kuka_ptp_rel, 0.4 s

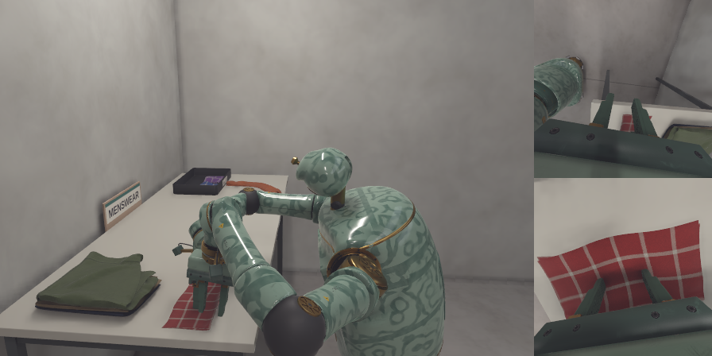R joints 114 11 -92 90 -127 105 47, 567 5 796, 11 0 -99, -2 -100 0, 64. L joints 143 67 -93 125 153 -124 10, 459 286 950, 13 0 -99, 99 -5 13, 32. Torso joints 121. Base. Camera 264 1025 1436, 10 -96 -25, -100 -10 0

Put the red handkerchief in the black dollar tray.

R: PTP_REL {A1 -0.65, A2 -0.07, A3 -0.29, A4 -0.34, A5 -0.28, A6 -0.58, A7 0.05}
R: GRIP(61.1)
L: PTP_REL {A1 -0.10, A2 -0.06, A3 -0.01, A4 -0.13, A5 -0.08, A6 0.03, A7 -0.09}
